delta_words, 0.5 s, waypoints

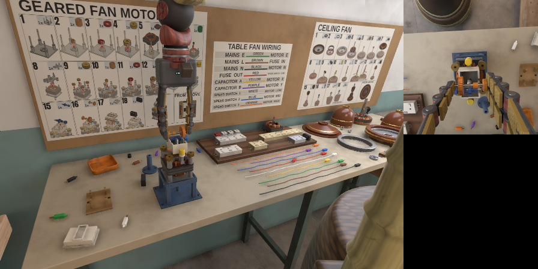R -60 232 559, 0 100 0, -91 0 -41, 55. Camera 459, 2 41 91, 100 -4 0

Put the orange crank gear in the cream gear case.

R down 12 away 1 tipaway 0 close 11
